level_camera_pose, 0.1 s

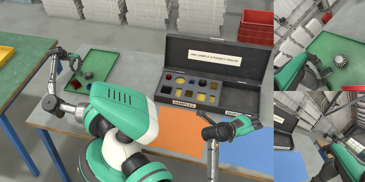R 355 938 678, 37 90 22, 78 -43 45, 96, tips 15 -12 123, 21 106 124, 4 106 125, -13 107 122, -28 104 102. L -453 1187 1387, -1 100 -1, -53 -1 -85, 38, tips 15 -20 125, 24 -73 126, 6 -73 125, -10 -40 66, -21 -39 59. Base. Camera 1253, -4 71 70, 100 6 0
R589734419537590522578457545096t500500500i500500500m500500500r500500500l500500500 L387797597499600499447499415038t500500500i500500500m500500500r500500500l500500500 B500500500

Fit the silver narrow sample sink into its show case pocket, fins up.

L387798597499600499447499415038
